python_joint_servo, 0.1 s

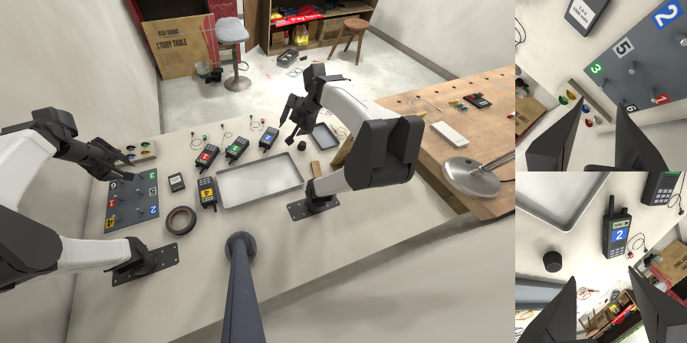R joints -10 -19 122 48 82 30, 334 -303 932, 50 5 -86, 52 78 35, 75. L joints -7 -10 114 54 85 31, 345 296 926, 38 -4 -93, -55 79 -26, 48. Camera -95 -22 1430, 49 -17 -85, -33 -94 0
right.servo_j([-0.182, -0.333, 2.126, 0.834, 1.426, 0.520])
right.gripper.move(0.075)
left.servo_j([-0.118, -0.168, 1.982, 0.948, 1.487, 0.547])
left.gripper.move(0.048)

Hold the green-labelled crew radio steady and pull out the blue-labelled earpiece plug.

right.servo_j([-0.126, -0.232, 2.051, 0.862, 1.420, 0.563])
left.servo_j([-0.023, -0.116, 1.947, 0.952, 1.487, 0.599])
